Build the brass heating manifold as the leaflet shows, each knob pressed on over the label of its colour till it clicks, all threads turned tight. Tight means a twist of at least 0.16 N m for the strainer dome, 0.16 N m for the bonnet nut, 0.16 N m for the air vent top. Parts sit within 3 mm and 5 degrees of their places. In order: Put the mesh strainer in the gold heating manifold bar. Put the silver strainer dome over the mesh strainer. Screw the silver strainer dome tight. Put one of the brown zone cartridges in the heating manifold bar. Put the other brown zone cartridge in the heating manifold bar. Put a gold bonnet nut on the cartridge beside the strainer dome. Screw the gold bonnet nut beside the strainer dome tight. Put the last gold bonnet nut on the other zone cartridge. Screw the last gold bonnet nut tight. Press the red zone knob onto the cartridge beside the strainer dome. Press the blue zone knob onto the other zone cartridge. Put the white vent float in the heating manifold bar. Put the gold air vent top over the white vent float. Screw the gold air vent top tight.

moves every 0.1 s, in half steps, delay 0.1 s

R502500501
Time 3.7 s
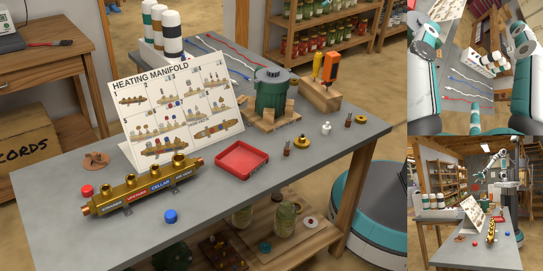C535 R602582607409537479478502598158t500410647i585472647m553573647r447573647l415472647e715490572

R493504497502494496500t500504500i496501500m498497500r502497500l504501500
R479514489503484493500t500507500i493502500m496494500r504494500l507502500
R469524482507476488500t500510500i491503500m494492500r506492500l509503500
R463532479509472484500t500510500i490503500m494491500r506491500l510503500
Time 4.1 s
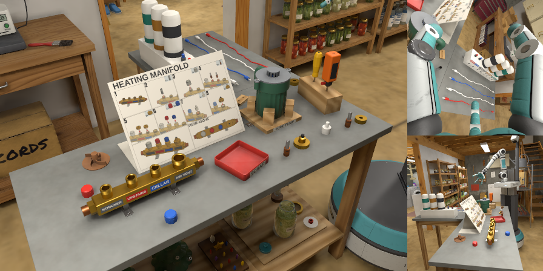C535 R598585604414542471469501595150t500417647i579474647m549567647r451567647l421474647e710490576

R461536479510470482500t500509500i490503500m494491500r506491500l510503500
R463538479512470483500t500506500i490504500m494491500r506491500l510504500
R467540481512470483500t500505500i490504500m493491500r507491500l510504500
R468544484514472484500t500505500i490504500m493491500r507491500l510504500
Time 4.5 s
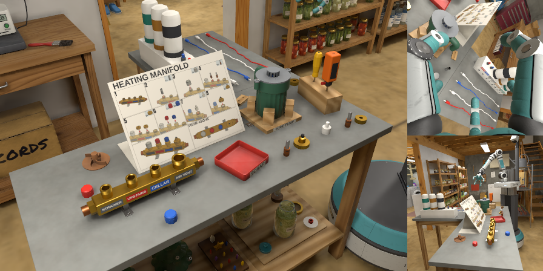C535 R590594599428555457448498585126t500427647i567478647m541556647r459556647l433478647e698491583

R470548484514472484500t500507500i490503500m493491500r507491500l510503500
R472550485514472484500t500508500i489503500m493491500r507491500l511503500
R473550488516472483500t500508500i489503500m493491500r507491500l511503500
R472552490518472484500t500508500i489503500m493491500r507491500l511503500
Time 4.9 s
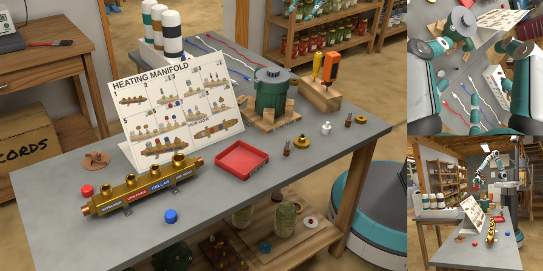C535 R584605596446568451431497572103t500436647i555482647m533546647r467546647l445482647e685496589

R473554492517472486500t500509500i489504500m493491500r507491500l511504500
R474558495517474486500t500509500i489504500m493490500r507490500l511504500
R474558495519474487500t500509500i489504500m493490500r507490500l511504500
R474560495521474487500t500510500i488504500m493490500r507490500l512504500
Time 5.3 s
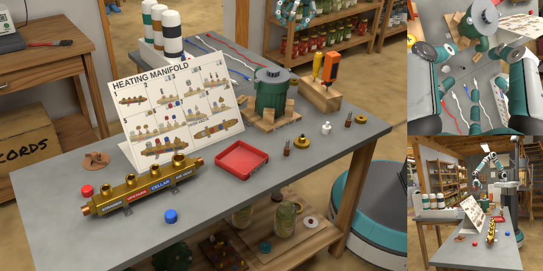C535 R578619594465580451417497556077t500446647i542486647m525535647r475535647l458486647e671503593

R472560499523474488500t500510500i488504500m493490500r507490500l512504500
R471562501523474488500t500511500i488504500m493491500r507491500l512504500
R471562501523476488500t500511499i494502499m496495499r504495499l506502499
R471562501524476491500t500511499i495502499m497496499r503496499l505502499
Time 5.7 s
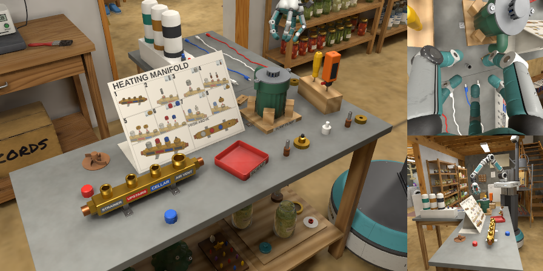C535 R572633595482590460408498538052t500459647i529491647m518525647r482525647l471491647e658512593

R469562502526476492500t500511500
R468562503526476492500t500504498i492502497m496493497r505493497l508502497
R466562503525476493500t500518492i472509485m483476485r517476485l528509485
R466562503527476494500t500501501i500500501m500500501r499500501l500500501
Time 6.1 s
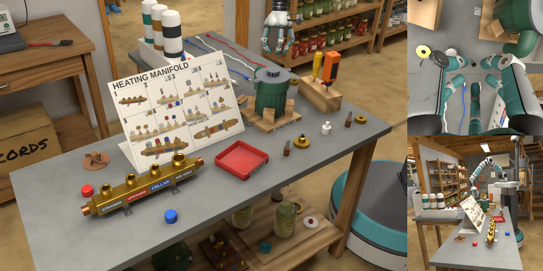C535 R565647596494597475402499520031t500471644i520494643m512516643r488517643l480494643e646523591

R466560503528476497500t500500502
R464560502528476497500t500495503i510497505m506509505r494509505l490497505
R467554501525478498500t500500501i508497502m505507502r496507502l492497502
R471542501520482500500i504499501r498503501l496499501
